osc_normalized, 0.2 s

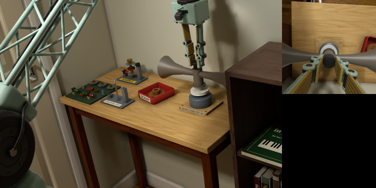R 994 270 206, 0 0 -100, 9 100 0, 33. Camera -179 -688 794, 60 68 -42, 68 -71 -17

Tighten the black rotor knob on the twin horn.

[0.000, 0.000, 0.000, 0.000, 0.001, -0.486, 0.74]
